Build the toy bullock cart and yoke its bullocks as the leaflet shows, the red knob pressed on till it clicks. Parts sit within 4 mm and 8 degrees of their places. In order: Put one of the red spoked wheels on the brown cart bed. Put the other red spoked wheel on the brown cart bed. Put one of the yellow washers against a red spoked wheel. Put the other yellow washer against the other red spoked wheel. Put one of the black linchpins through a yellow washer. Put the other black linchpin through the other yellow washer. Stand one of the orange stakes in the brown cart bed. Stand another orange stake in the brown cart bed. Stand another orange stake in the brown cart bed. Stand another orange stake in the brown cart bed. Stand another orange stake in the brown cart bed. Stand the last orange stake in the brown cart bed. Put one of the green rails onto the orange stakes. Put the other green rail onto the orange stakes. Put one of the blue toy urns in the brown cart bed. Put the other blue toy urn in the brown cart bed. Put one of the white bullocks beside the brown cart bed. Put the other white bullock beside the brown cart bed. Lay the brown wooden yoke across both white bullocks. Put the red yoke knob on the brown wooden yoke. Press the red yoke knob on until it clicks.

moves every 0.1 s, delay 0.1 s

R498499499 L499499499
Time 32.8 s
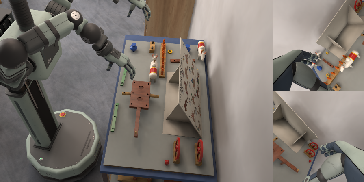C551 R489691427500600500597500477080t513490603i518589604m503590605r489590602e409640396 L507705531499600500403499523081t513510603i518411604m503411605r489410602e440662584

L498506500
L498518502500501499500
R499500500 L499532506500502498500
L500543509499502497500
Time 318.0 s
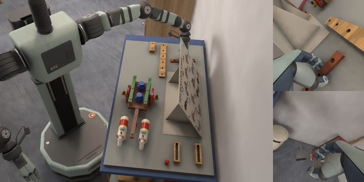C551 R408746344506600494569491428024t513521605i520557605m506558605r492534555e323689384 L574787538499600501497499600019t513477604i520446605m506446605r492466555e514705548

Lt500501500i500505500m500501500
Lt500498499i500501499m500501499
Lt500494498i499501499m499503498r500500498
Lt501493499
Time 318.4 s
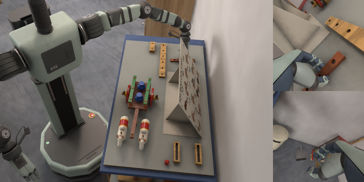C551 R408746344506600494569491428024t513521605i520557605m506558605r492534555e323689384 L574787537499600501497499600018t513478604i520448605m506447605r492466555e514705548

Li499502500r500500497
hold
Lt500495499r500500498
Li500503499r500500498
hold
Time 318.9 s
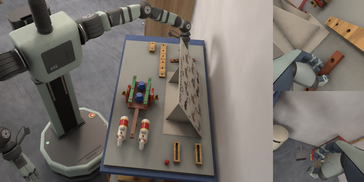C551 R408746344506600494569491428024t513521605i520557605m506558605r492534555e323689384 L574787537499600501497499600017t513477604i520447605m505448605r492466551e514705548

hold
Lr500499499
hold
L498497498
L496494496500501500500
Re501500500 L494491495e500493500
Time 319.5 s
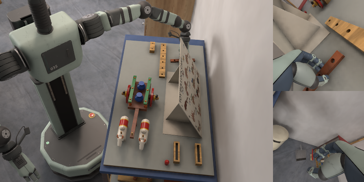C551 R408746344506600494569491428024t513521605i520557605m506558605r492534555e323689384 L573787537499600501497499600017t513477604i520448605m505448605r492465550e514704547

L492491495
L491490495
L488486491499502500500
L481486486
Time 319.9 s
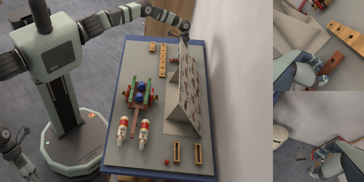C551 R408746344506600494569491428024t513521605i520557605m506558605r492534555e323690384 L571783535499600501498499600017t513477604i520448605m505448605r492465550e515701547

L476482480499503500500
L470478475500503500500t499495499m501502500e509453473
L464475471500503500500
L460471469500503500500
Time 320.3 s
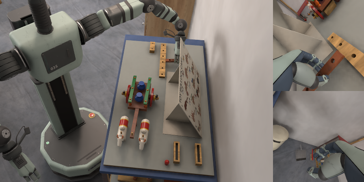C551 R408746345505600493569492428024t513521605i520557605m506558605r492534555e323689384 L561776526500600501501499600017t512477604i520448605m505447605r492465550e518682535

L459472468500504501500
L460472467500504501500
L460473467500504501500
L460472467499504501500
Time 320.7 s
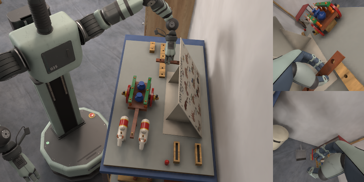C551 R408746344505600494569492428024t513521605i520557605m506558605r492534555e323689384 L545764513500600501506499600017t512477604i520448605m506447606r492465550e515664517

L460472467499504501500
L461474464500504501500
L463477462500503501500
L467481457500502501500
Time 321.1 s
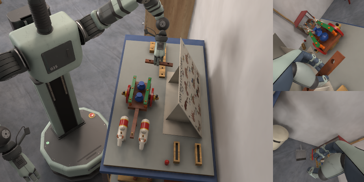C551 R407746344506600493569491428024t513521605i520557605m506558605r492534555e323689384 L529753499499600501511499599017t512477604i520448605m506447606r492465550e506651501

L471485453499502501500
L476491449t501495499m499504499
L480497447
L484500446500500500500
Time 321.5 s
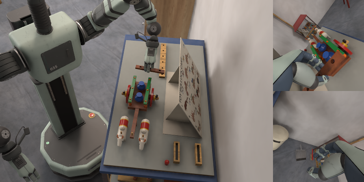C551 R407746344506600494569491428024t513521605i520557605m506558605r492534555e323689384 L517748479499600501513499599017t512477604i520448605m506447606r492465550e496646486

L485501445
L485502444
L485504445
L486505445
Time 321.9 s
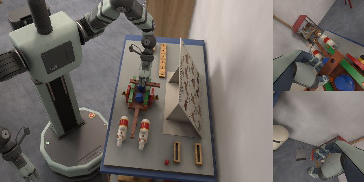C551 R407746344506600494569492428024t513521605i520557605m506558605r492534555e323690384 L510749455499600502513498599017t512477604i520448605m505448606r492465550e486646472

L486505445
L486506445499501500500e477512468
L486507446e483510477
L486508446499501500500e492506489
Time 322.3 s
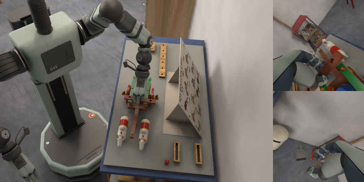C551 R407746344506600494569491428024t513521605i520557605m506558605r492534555e323689384 L504752432499600502514498599017t512477604i520448605m505448606r492465550e477650460

L487508446e497505493
L488507447499501500500e500508492
L488507450e504510492
L490510461e506512492
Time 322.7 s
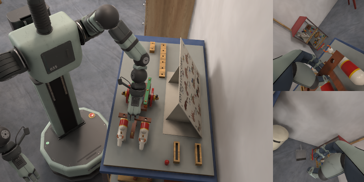C551 R407746344506600494569491428024t513521605i520557605m506558605r492534555e323690384 L498756410498600501516499599017t512477604i520448605m505448606r492465550e477653457

L494514476
L497512490
hold
L500500502
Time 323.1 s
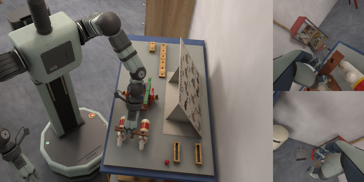C551 R407746344506600494569492428024t513521605i520557605m506558605r492534555e323690384 L495761400499600501516499599017t512477604i520448605m505448606r492465550e478657454

hold
hold
hold
hold
L502500503
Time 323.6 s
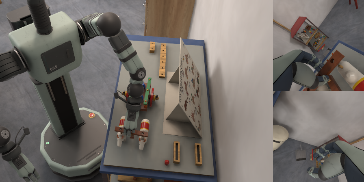C551 R407746344506600494569491428024t513521605i520557605m506558605r492534555e323690384 L496761400499600501516499599017t512477604i520448605m505448606r492465550e478657454

hold
hold
hold
L500500502499501498500
L500501503498501496500
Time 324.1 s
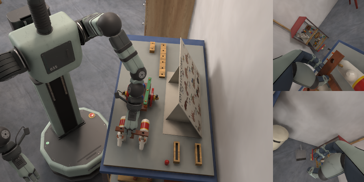C551 R407746344506600494569491428024t513521605i520557605m506558605r492534555e323690384 L496761401499600501516499599017t512477604i520448605m505448606r492465550e478657454

L500501503497500495500
L500501503497500495500e500499501
L499500503
hold
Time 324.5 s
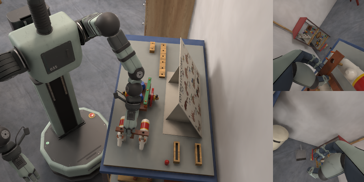C551 R407746344506600494569491428024t513521605i520557605m506558605r492534555e323690384 L496762401506600497517502599017t512477604i520448605m505448606r492465550e477656455

hold
hold
hold
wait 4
L500501501
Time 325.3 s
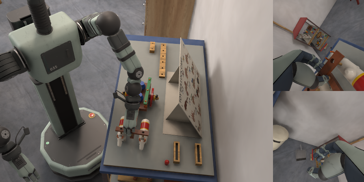C551 R407746344506600494569491428024t513521605i520557605m506558605r492534555e323690384 L496761402506600497517502599017t512477604i520448605m505448606r492465550e477656455

L500503501501499500500
L500504501
L500505501
L500507501
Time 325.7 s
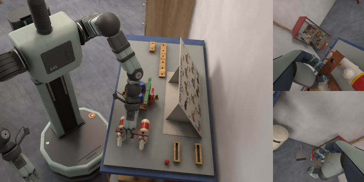C551 R407746344506600494569491428024t513521605i520557605m506558605r492534555e323690384 L496763401506600499516500599017t512477604i520448605m505448606r492465550e477657454

L500509501
L500510501
L500510502
L500506502
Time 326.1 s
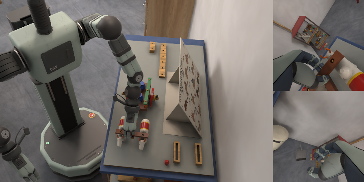C551 R407746344506600494569491428024t513521605i520557605m506558605r492534555e323690384 L496768401506600498516501599017t512477604i520448605m505448606r492465550e479660452

hold
hold
hold
hold
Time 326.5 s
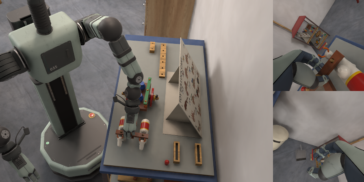C551 R407746344506600494569491428024t513521605i520557605m506558605r492534555e323690384 L496768402506600499516501599017t512477604i520448605m505448606r492465550e479660452

Lt501497499i500501500m500502499
Lt500499500i500501500m500501500
Lt500501500i500499500m500499500
hold
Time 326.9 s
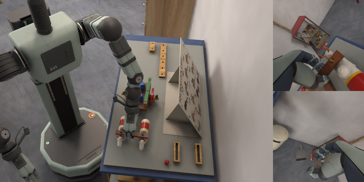C551 R407746344506600494569491428024t513521605i520557605m506558605r492534555e323690384 L496768402506600498516501599018t513478605i520447605m505447606r492465550e479660452

Lt500501500i500498500m500498500
Lt500501500
Lt500504500i500496500m500496500
Li500495500m500494500r500500502
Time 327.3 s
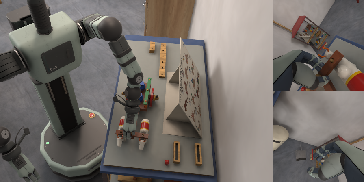C551 R407746344506600494569491428024t513521605i520557605m506558605r492534555e323690384 L496768402506600498516501599022t513479604i520445605m505445606r492465550e479660452

Lt500502500m500495499r500501504
Lr500501504
Lr500501503
Lr500500502
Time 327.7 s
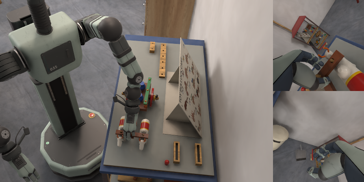C551 R407746344506600494569491428024t513521605i520557605m506558605r492534555e323690384 L496768402506600499516501599029t513482604i520441605m505440605r492466555e479660452

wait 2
L501490501t500502500i500497500m500498500
L504480499500498500500
L513472493500492501500
L522471487500487501500
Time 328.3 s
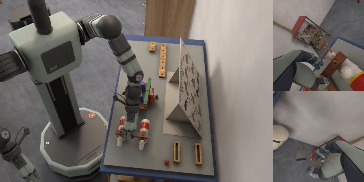C551 R407746344506600494569492428024t513521605i520557605m506558605r492534555e323690384 L497763401506600499514500599032t512483604i520438605m505439605r492466555e477656454

L529473484500484501500
L532479483501482501500
L533486482500482502500
L532493481500482502500
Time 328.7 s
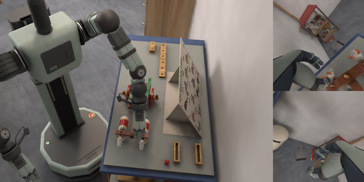C551 R407746344506600494569491428024t513521605i520557605m506558605r492534555e323690384 L509753393504600501490500599033t512483604i520438605m505438605r492466555e478655456

L532498482500482501500
L532501482500482501500
L532508482500482501500
L531517482499482501500
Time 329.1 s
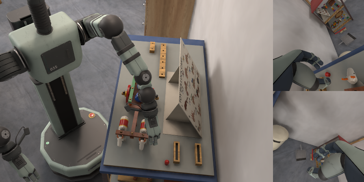C551 R407746344506600494569491428024t513521605i520557605m506558605r492534555e323690384 L522753385501600502465499594033t512483604i520438605m505438605r492466555e482662452

L529529484499483501500
L527538486499485500500
L523542488500487500500
L518540490500489500500
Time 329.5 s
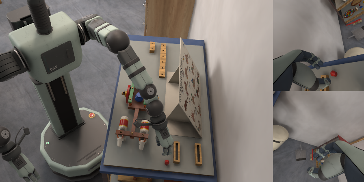C551 R407746344506600494569491428024t513521605i520557605m506558605r492534555e323690384 L534766377499600502444498583033t512483604i520438605m505438605r492466555e488680446

L512532494499493500500
L506524498499496500500
L502512501
L500504502
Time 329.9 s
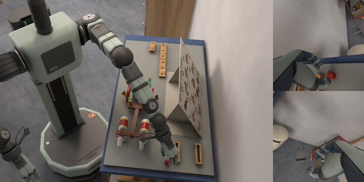C551 R407746344506600494569491428024t513521605i520557605m506558605r492534555e323690384 L538779374498600502437498577033t512483604i520438605m505438605r492466555e490692445

hold
hold
L501507502
L502515503
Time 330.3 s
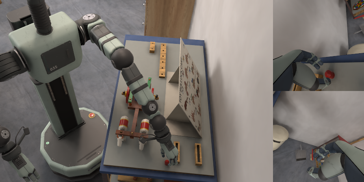C551 R407746344506600494569491428024t513521605i520557605m506558605r492534555e323690384 L538780374499600501437498577033t512483604i520438605m505438605r492466555e490693445

L501519503
L501515502499501500500
L500509502
hold
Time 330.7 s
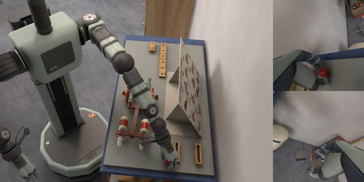C551 R407746344506600494569492428024t513521605i520557605m506558605r492534555e323690384 L539787375498600501437498578033t512483604i520438605m505438605r492466555e491699445

hold
Lt500498500i500502500m500501500
Lt500494500i500505500m500505500
Li500505500
Lt500495500i500506500m500505500
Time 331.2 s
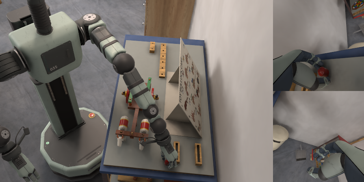C551 R407746344506600494569491428024t513521605i520557605m506558605r492534555e323690384 L539787375499600501437498578025t512479604i520442605m505442605r492466555e491699445

Lt500496500i500506500m500505500
Lt500496500i500506500m500505500
Lt500496500i500506500m500505500
Lt500498500i500506500m500505500
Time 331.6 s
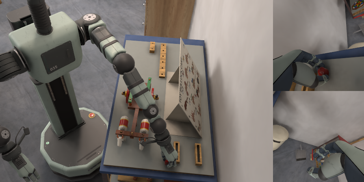C551 R407746344506600494569491428024t513521605i520557605m506558605r492534555e323690384 L539787375499600501437498578016t513476605i520448606m505447605r492466555e491699445

Lt500497499i499502499m500501499
Lt501493498i499502499m500501499r500500498
hold
Lt501492498i500504499m500503499r500500498
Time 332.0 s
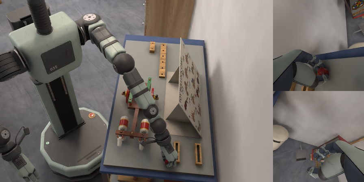C551 R407746344506600494569491428024t513521605i520557605m506558605r492534555e323690384 L539787375499600501437498578014t513475604i520448606m505447605r492466554e491699445

Lt500494499m500504499r500500498
hold
Li499504499r500500498
L499498502
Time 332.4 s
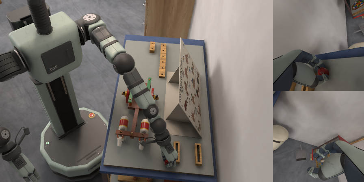C551 R407746344506600494569491428024t513521605i520557605m506558605r492534555e323690384 L539787375499600501437498578014t513475605i521449606m505448605r492466552e491699445

L497490503500501500500
L495479504500502500500r500499499
L491466506500505500500
L487457509500507500500
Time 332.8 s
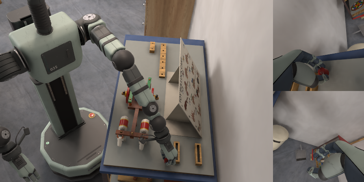C551 R407746344506600494569492428024t513521605i520557605m506558605r492534555e323690384 L537779376499600501440498580014t513475605i520449606m505448605r492465550e490690445

L484451512500509500500
L482451513500511500500
L478455516500514501500
L473462518500516501500
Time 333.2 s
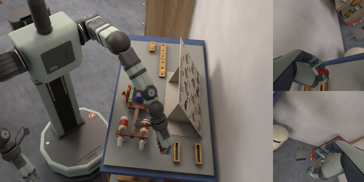C551 R407746344506600494569491428024t513521605i520557605m506558605r492534555e323690384 L529760381499600501453499588014t513475605i520449606m505448605r492465550e486669450

L471473520500518500500
L470484521500519500500
L470494521500519501500
L470499521501519501500
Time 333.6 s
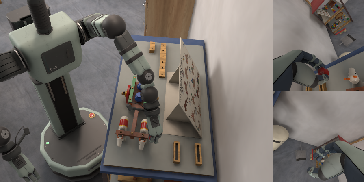C551 R407746344506600494569491428024t513521605i520557605m506558605r492534555e323690384 L517752389499600501478499598014t513475605i520449606m505448605r492465550e482658456

L470503521500519500500
L470506521500518500500
L471509521500517501500
L473512519500516501500
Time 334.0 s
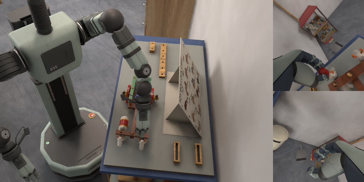C551 R407746344506600494569491428024t513521605i520557605m506558605r492534555e323690384 L505754397499600501504499600014t513475605i520449606m505448605r492465550e481654458

L481516514500512501500
L490518509500507500500
L496512504500503500500
L499504502
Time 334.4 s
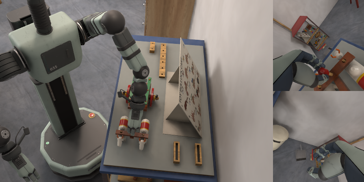C551 R407746344506600494569492428024t513521605i520557605m506558605r492534555e323690384 L499760401499600501516499599014t513475605i520449606m505448605r492465550e482657457

hold
hold
hold
hold
hold
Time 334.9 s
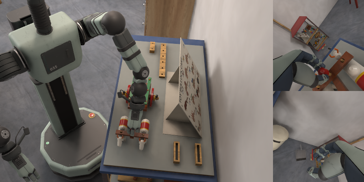C551 R407746344506600494569491428024t513521605i520557605m506558605r492534555e323690384 L499760401499600501516499599014t513475605i520449606m505448605r492465550e482657457

hold
L501501502500500501500
L502503502499500502500
L502505501
L501506501
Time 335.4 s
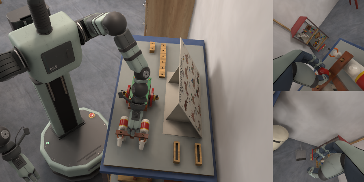C551 R407746344506600494569491428024t513521605i520557605m506558605r492534555e323690384 L500762401497600501516500599014t513475605i520449606m505448605r492465550e484658457

L500506501
L499507501
L500505502
hold
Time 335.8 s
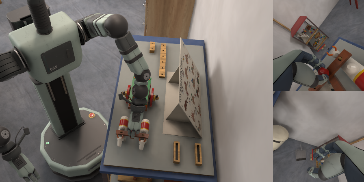C551 R407746344506600494569491428024t513521605i520557605m506558605r492534555e323690384 L500764401497600500516500599014t513475605i520449606m505448605r492465550e485660456

hold
hold
L500500501
Lt501495498i499503499m500502499
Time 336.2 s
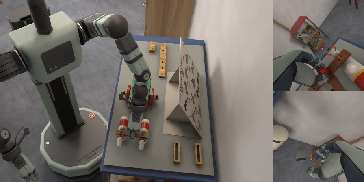C551 R407746344506600494569491428024t513521605i520557605m506558605r492534555e323690384 L500764401497600500516500599014t513475605i520449606m505448605r492465550e485660456

Lt500498500i500501500m500501500
Lt500501500i500499500m500499500
hold
Lt500501500i500499500m500499500
